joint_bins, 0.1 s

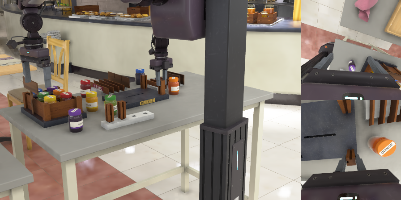R joints 85 57 -122 100 -54 -8 -36, 412 -299 83, -1 1 -100, -23 -97 -1, 29. L joints 122 80 -132 107 -79 2 -156, 401 422 244, 0 0 -100, 100 -2 0, 110. Torso joints 900. Base. Camera -779 1222 586, 61 -74 -29, -77 -63 -2

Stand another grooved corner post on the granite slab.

128 128 128 128 128 128 128 88 128 128 128 128 128 128 128 255 128 128 128 128
